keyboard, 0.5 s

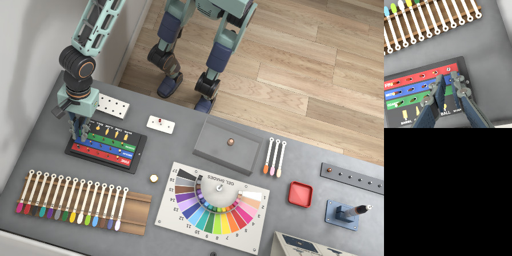R -219 1074 393, -10 94 -33, -96 -1 27, 13. Base. Camera 1161, 11 92 37, 99 -11 0

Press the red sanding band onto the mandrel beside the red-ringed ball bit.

> d85 r12 w30
